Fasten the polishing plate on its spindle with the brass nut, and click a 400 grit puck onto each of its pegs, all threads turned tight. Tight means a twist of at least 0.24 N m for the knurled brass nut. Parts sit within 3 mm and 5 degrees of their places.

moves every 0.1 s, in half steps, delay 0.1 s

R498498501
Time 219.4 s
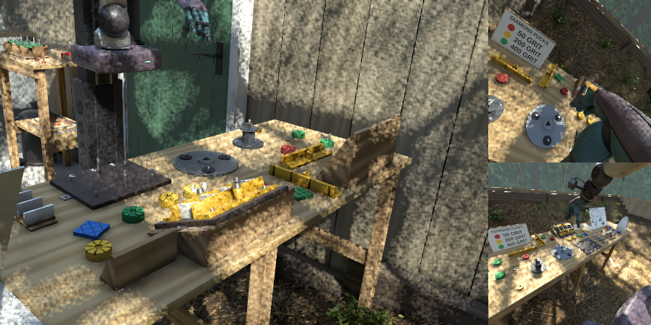C520 R463526611500600500567500426096t515488623i521606624m504606625r487607622l472604602e387438688

B504499500
B515497502
R499500498 B530494503
B544491505
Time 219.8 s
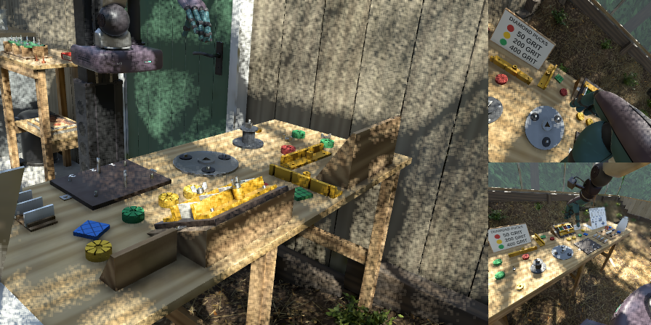C520 R464526611500600500567500426096t515488623i521606624m504606625r487607622l472604602e388438687

B554489505
B559489506
B558489506
B553490506
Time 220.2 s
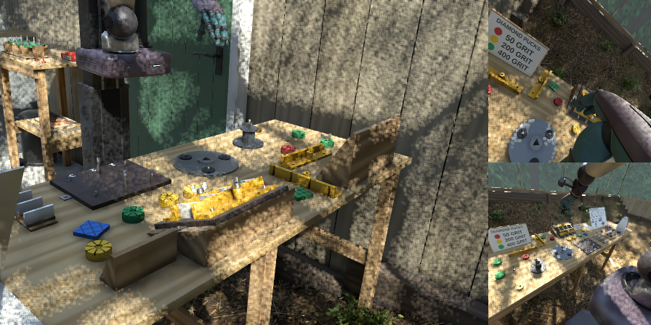C520 R479526590500600500568500427096t515488623i521606624m504606625r487607622l472604602e399439668

B544491505
B531494503
B516497502
hold
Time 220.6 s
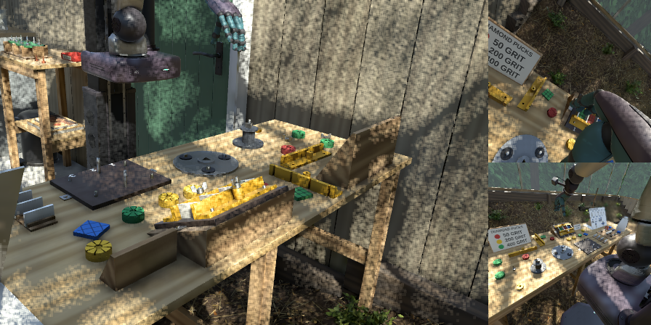C520 R489527577500600500569500428096t515488623i521606624m504606625r487607622l472604602e410438652

hold
hold
hold
hold
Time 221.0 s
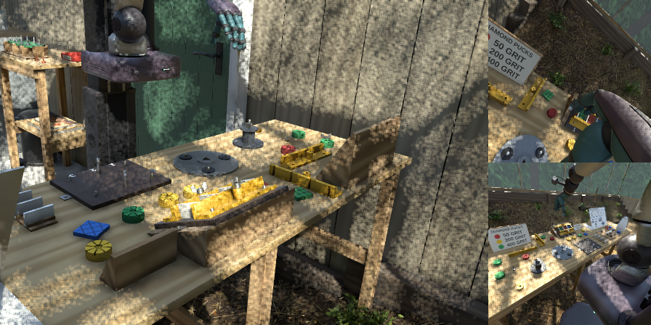C520 R489526578500600500570500428096t515488623i521606624m504606625r487607622l472604602e410438652

hold
hold
hold
hold
Ri501500500r500489501l500498501
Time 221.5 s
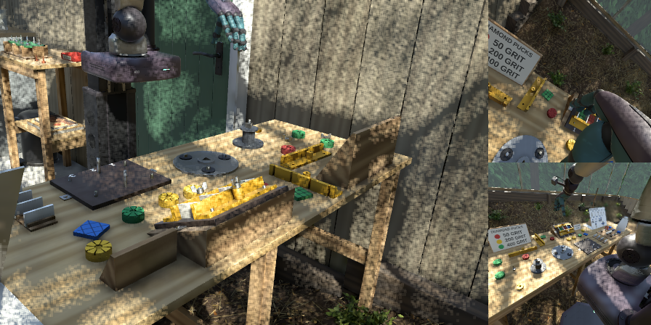C520 R490526577500600500569500428096t515488623i521606624m504606625r487607622l472604602e411439651

Ri502500500m501500500r500458494l502476507
Ri502500500m502500500r502437467l506446496
Rm502500500r503450448l507440468
Rl505462455
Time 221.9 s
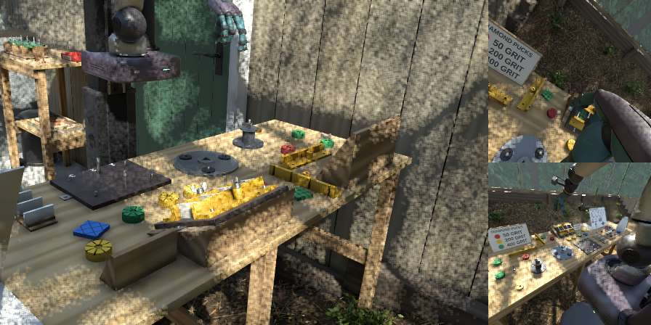C520 R490526577500600500569500428096t515488623i523605624m505606625r489549602l476561605e411439651

Rl501489465
Rl500500486
Rt500501500i500499500m500499500r500501495l500501494
R496512501500498500500t500512501i500485501m500488500
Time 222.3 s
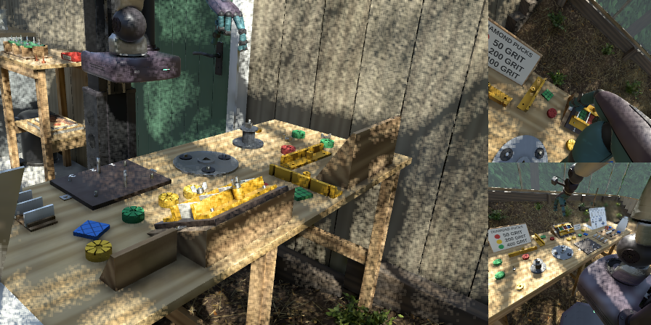C520 R490526577500600500569500428096t515488623i523606624m506606625r490539571l478538563e411439651

R492530500500496500500
R486562497500494500500t500514501i501487500m500488500
R481590495500490500500t500505500i501496500m500495500
R477616494500486500500t500505500i500497500m500495500
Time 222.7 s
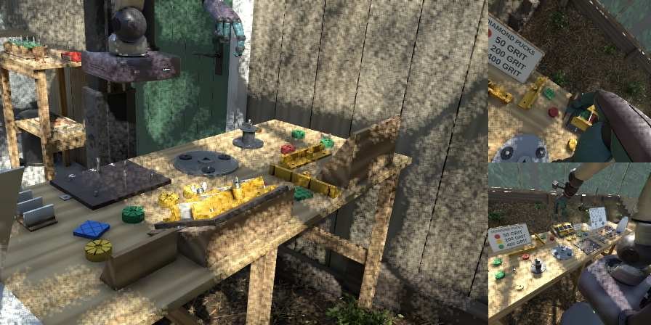C520 R489532576500600500571500430074t515502624i524589625m506593625r490540566l478539560e412439650

R475632494500484500500m500499500
R472640495500484500500t500509500i500495500m500497500r500500499l500501499
R470644495500484500500t500501500i500499500m500499500l500501500
R470644495500484500500i500501500m500497500r499500500
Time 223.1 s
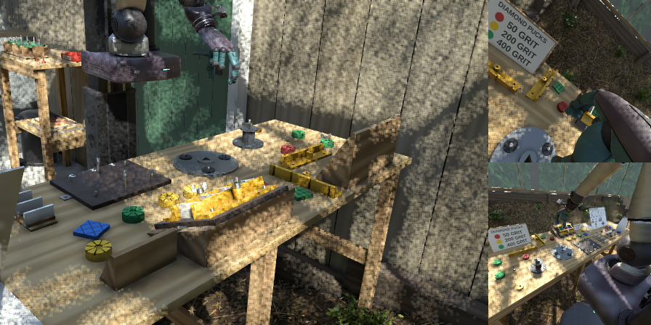C520 R486552576499600500577501436064t515508624i524585625m506590625r490540566l478539559e416441640

R470642495500484498500t500497500r500500501
R472638495500484498500m500499500
R476632496499486498500
R478626497499486498500
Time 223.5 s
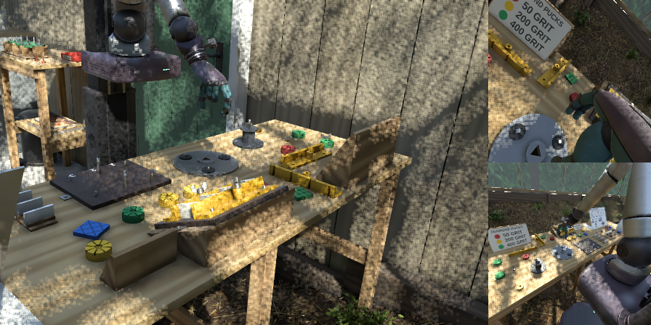C520 R481575574499600501582501443066t515506624i524587625m506588625r490540566l478540560e414450617

R482618497499488498500
R484602498500490498500
R488582499
R492556500500496500500
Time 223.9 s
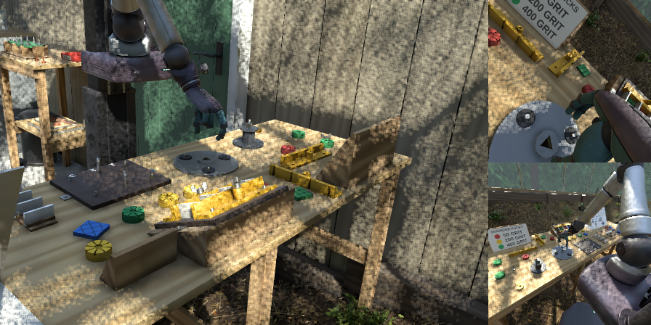C520 R479593574500600500586500448067t515506624i524587625m506588625r490540567l478540560e411464598

hold
hold
hold
hold
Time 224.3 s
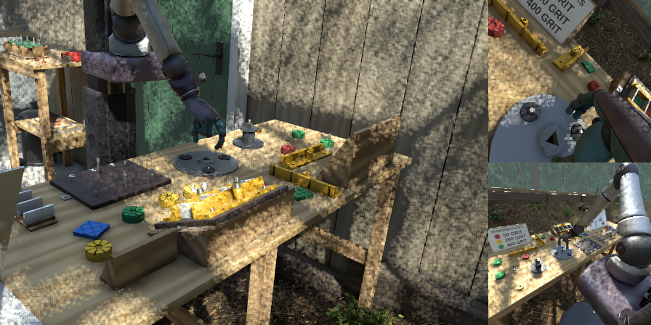C520 R478599573500600500586500449067t515506624i524587625m506588625r490540567l478540560e411470592

hold
hold
hold
R497498503
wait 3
R498500500
R498516500
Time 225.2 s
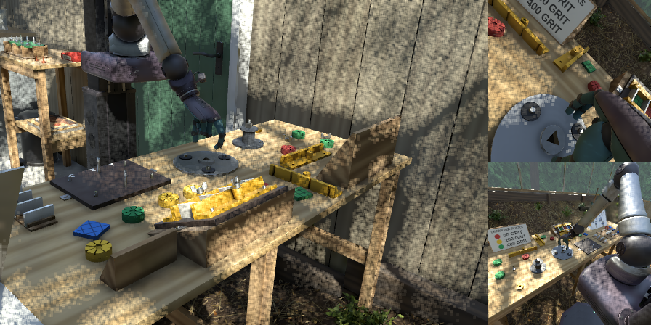C520 R478599574500600500586500449067t515506624i524587625m506588625r490540567l478540560e410470592

R497536497
R497556497500498498500
R496566499
R498558500
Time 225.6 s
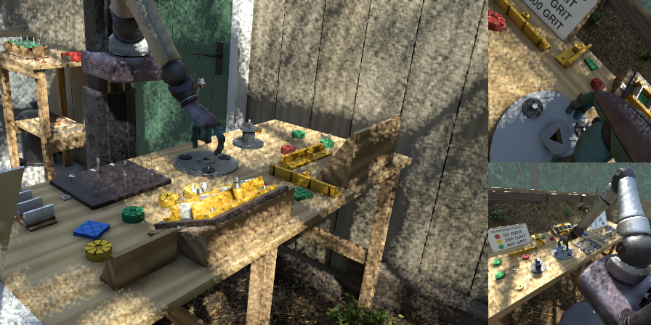C520 R478603573500600500586500449067t515506624i524587625m506588625r490540567l478540560e411474589

R498544500
R500526502
hold
hold
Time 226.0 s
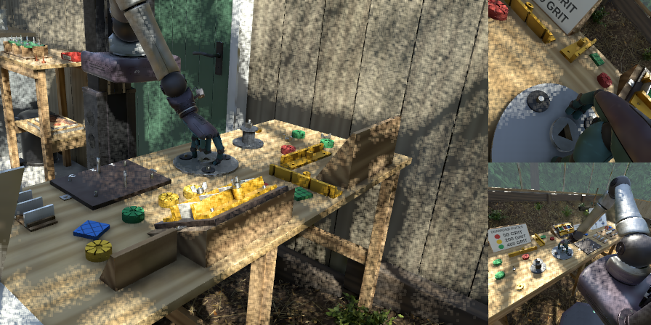C520 R477611573500600500587500450066t515506624i524587625m506588625r490540567l478540560e411481584

hold
Rt500505500i500495500m500495500
hold
Ri500495500
Rt500505500i500495500m500495500
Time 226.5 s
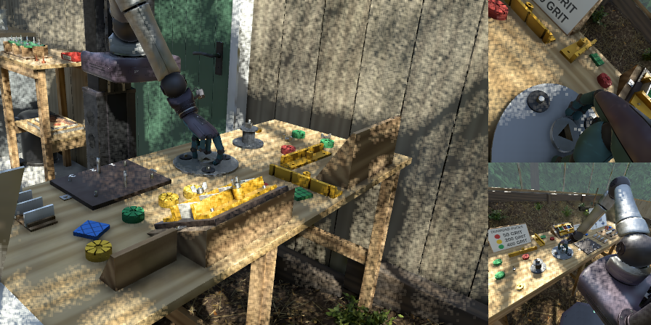C520 R477611573501600500587500450062t515507624i524584625m506585625r490540567l478540560e411482584

R498502501t500505500i500495500m500495500
Rt500505500i500495500
Rt500505500i500495500m500495500
Rt500505500i500495500
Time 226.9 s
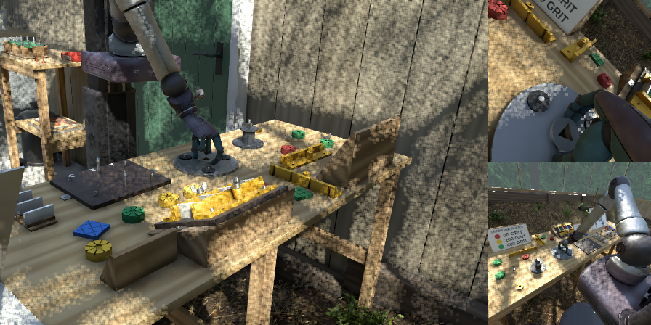C520 R477611573500600500587500450054t515511624i524579625m506580625r490540567l478540560e411482584

Rt500505500i500501500m500501500
Rt501515499i499493499m500494499r500500498l501500499
Rt502531493i498485497m500486496r500500497l501500497
Rt504541486i498477495m500479493r500500497
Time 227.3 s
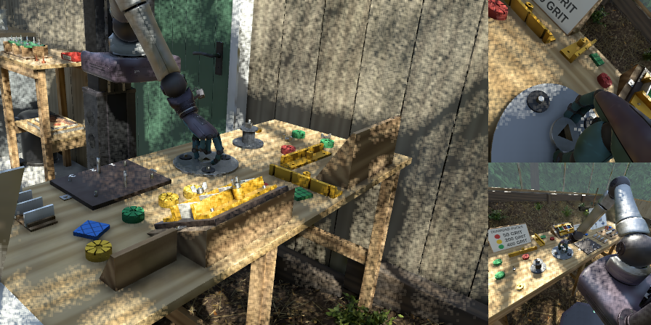C520 R477611573500600500587500450048t515515624i524578625m506579625r490540566l479540560e411482584

Rr500500497l501500497
Rt504541485i498475494m499477493r500500497
Rr500500497l500500498
R500498502r500500497l500500498
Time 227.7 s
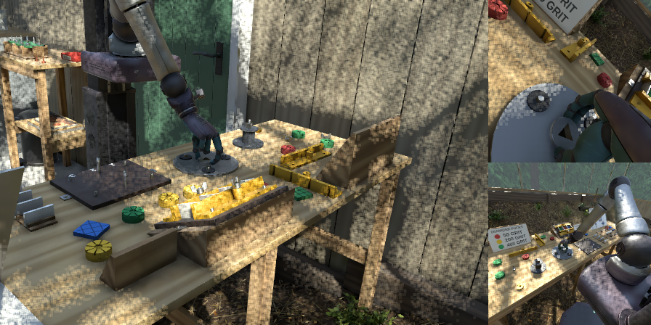C520 R477611573500600500587500450044t515518624i524577625m506577625r490540562l479540556e411482584

R500492502
R498488501r500501497l500501498
R498484501
R498478501
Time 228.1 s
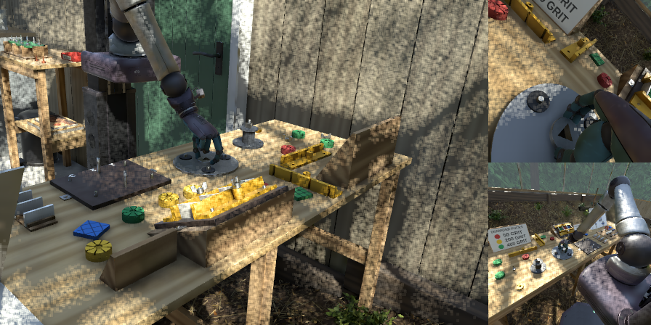C520 R477611573500600501587500450044t515518624i525576625m505577625r491540559l479540554e411481584

R500474502r499501498l500501498
R500470502t504538484i497477494m500477492
R500466502
R500470502t505540484r500502499
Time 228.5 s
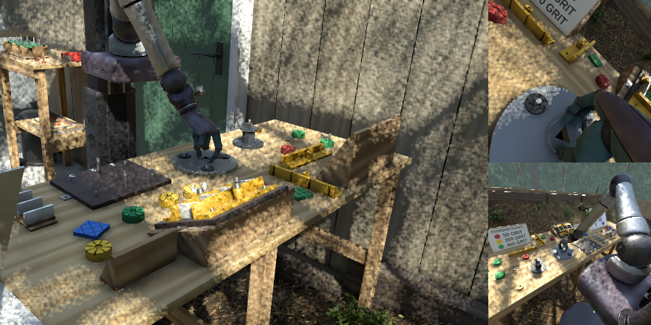C520 R477608573500600501587500450034t514523624i524570625m505573625r490541556l478541551e410479586

R498474501
hold
hold
hold
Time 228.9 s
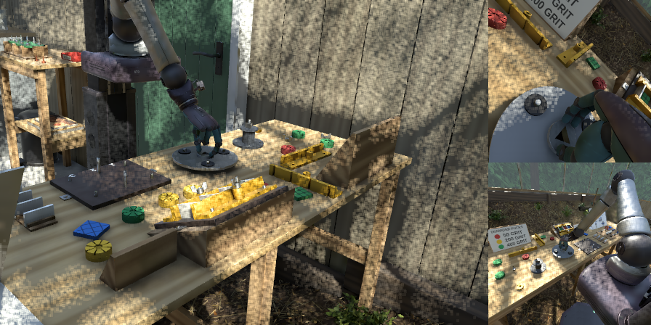C520 R477605573500600500587500450033t514523624i524569625m505572625r490543556l478542551e410476588

hold
R500480502
R501462504498502500500
R507436512498506500500
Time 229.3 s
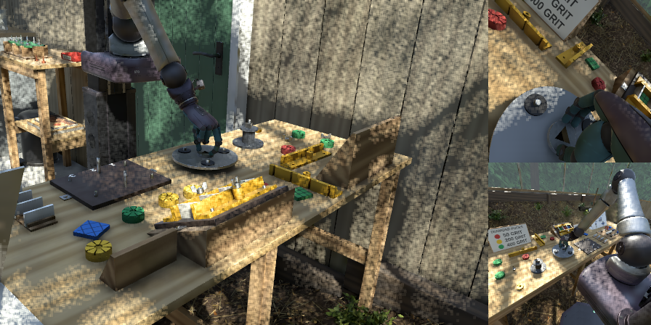C520 R477604573500600500587500450033t514523624i524569625m505572625r490543556l478542551e410475588

R513418524500510500500
R523412541500518500500
R533414558500526500500
R541430572500532500500
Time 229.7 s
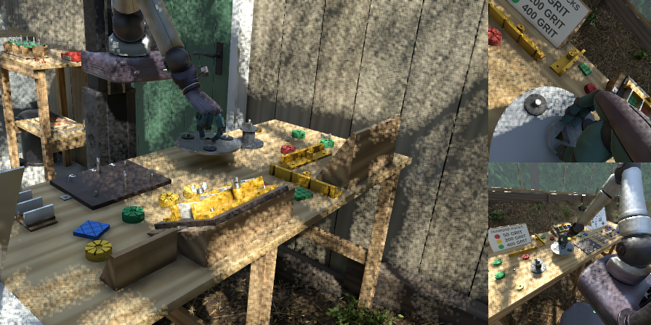C520 R479594576500600500584500446033t513523624i524569625m505572625r490543556l478542551e412465597

R544446577500536500500e592440616
R546462580500538500500e591458612
R546470580500538500500e584470608
R546476580500538500500e578478607
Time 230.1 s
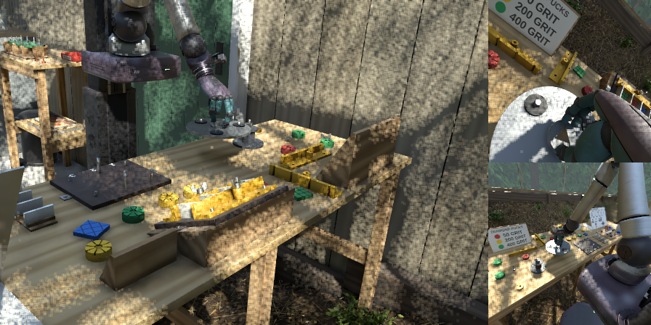C520 R487585589501600500571500430033t513523624i524569625m505572625r490543556l478542551e426454614

R546478580500536500500e569488600
R546480580500536500500
R546482580500536500500
R544482579500538500500
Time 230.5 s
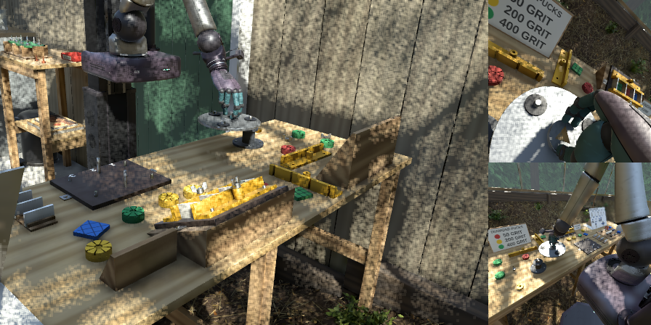C520 R495582601501600500556499417033t513523624i524569625m505572625r490543556l478542551e438451630

R543482581500538500500
R541486581502536500500
R540488578502536500500
R538492571502534500500
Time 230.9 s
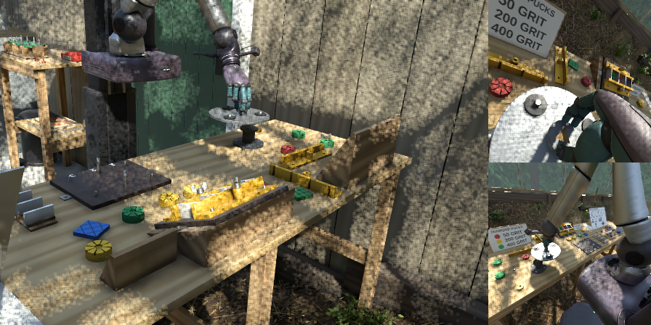C520 R502580613501600499538499408033t513523624i524569625m505572625r490543556l478542551e444452638

R535496567502530500500
R532504562500528500500
R527514554500524500500
R519522540500518500500
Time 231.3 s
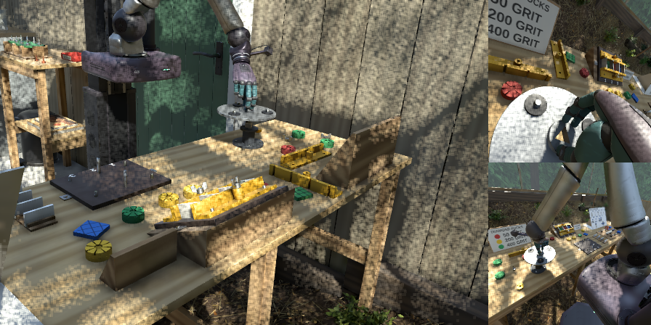C520 R508581623500600500522500403033t513523624i524569625m505572625r490543556l478542551e450455642

R513526524
R503520511
hold
hold
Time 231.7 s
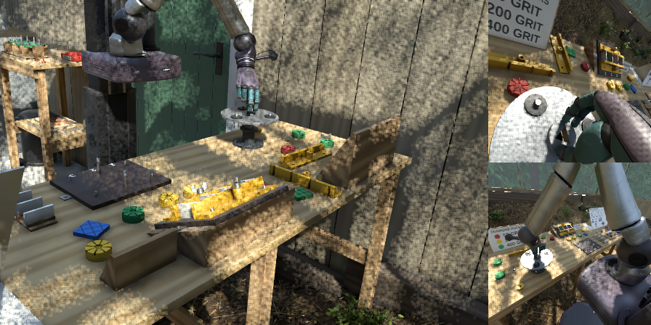C520 R510585627500600500516500401033t513523624i524569625m505572625r490543556l478542551e456459643

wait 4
R497494497
hold
hold
R496502499500502498500
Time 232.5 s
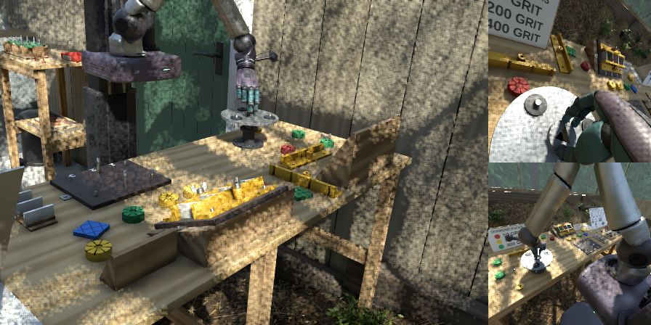C520 R510585627500600500516500401033t513523624i524569625m505572625r490543556l478542551e456459643

R498510500
R498518500
R499520498500500498500
R498520500
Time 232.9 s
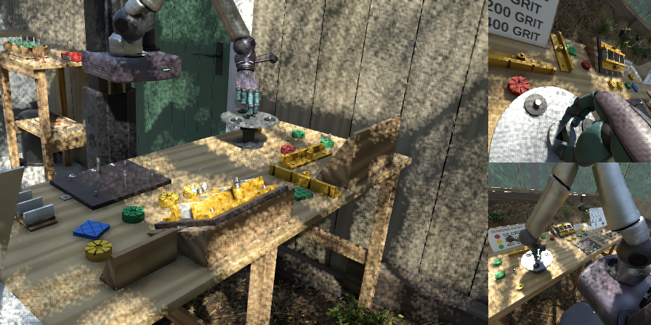C520 R510588627501600500515500401033t513523624i524569625m505572625r490543556l478542551e457460643

R498516500
R498510500500500498500
hold
hold
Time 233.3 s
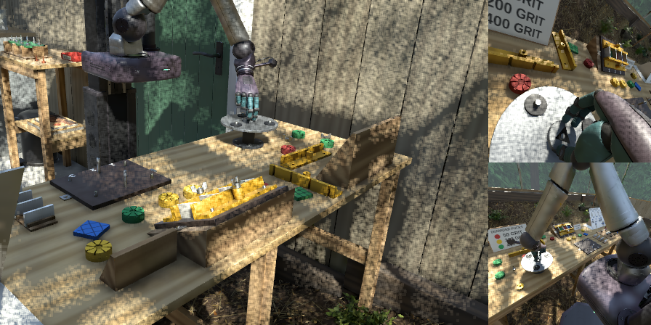C520 R511591627502600500516500401033t513523624i524569625m505572625r490543556l478542551e460463643

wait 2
R496500499
R496508499
R496512499
R498514501
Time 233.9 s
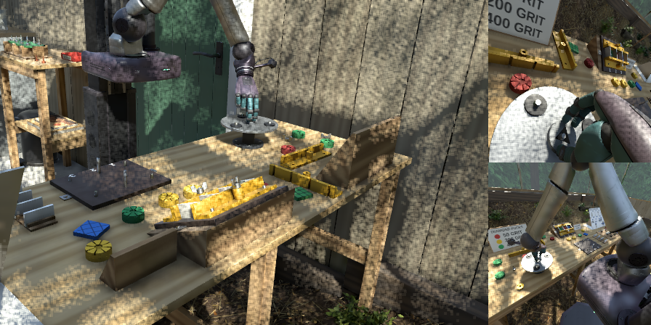C520 R511592627502600500516500401033t513523624i524569625m504572625r490543556l478542551e460463643

hold
hold
hold
hold
